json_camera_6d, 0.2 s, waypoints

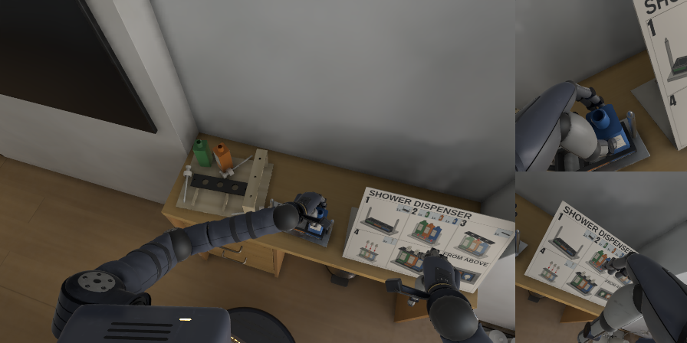R 382 255 805, 6 46 89, 42 -81 40, 96, tips 15 -12 123, 21 106 124, 4 106 125, -13 107 122, -28 104 102. L 196 140 1083, 36 53 77, -37 84 -41, 43, tips 15 -16 124, 24 -74 125, 6 -74 125, -10 -42 56, -22 -42 51. Base. Camera 1995, -6 -46 -89
{"right": {"position": [0.382, 0.255, 0.805], "rotation": [-0.904, -0.353, 0.241, 0.424, -0.814, 0.396], "gripper": 0.096, "thumb": [0.015, -0.012, 0.123], "index": [0.021, 0.106, 0.124], "middle": [0.004, 0.106, 0.125], "ring": [-0.013, 0.107, 0.122], "little": [-0.028, 0.104, 0.102]}, "left": {"position": [0.196, 0.140, 1.083], "rotation": [0.855, 0.137, -0.499, -0.371, 0.836, -0.406], "gripper": 0.043, "thumb": [0.015, -0.016, 0.124], "index": [0.024, -0.074, 0.125], "middle": [0.006, -0.074, 0.125], "ring": [-0.010, -0.042, 0.056], "little": [-0.022, -0.042, 0.051]}, "base": [0.000, 0.000, 0.000]}

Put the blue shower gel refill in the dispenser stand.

{"right": {"position": [0.382, 0.255, 0.805], "rotation": [-0.904, -0.353, 0.241, 0.424, -0.815, 0.396], "gripper": 0.096, "thumb": [0.015, -0.012, 0.123], "index": [0.021, 0.106, 0.124], "middle": [0.004, 0.106, 0.125], "ring": [-0.013, 0.107, 0.122], "little": [-0.028, 0.104, 0.102]}, "left": {"position": [0.196, 0.142, 1.087], "rotation": [0.855, 0.137, -0.500, -0.370, 0.836, -0.405], "gripper": 0.028, "thumb": [0.016, -0.034, 0.121], "index": [0.023, -0.064, 0.123], "middle": [0.006, -0.065, 0.122], "ring": [-0.011, -0.042, 0.056], "little": [-0.021, -0.041, 0.051]}, "base": [0.000, 0.000, 0.000]}
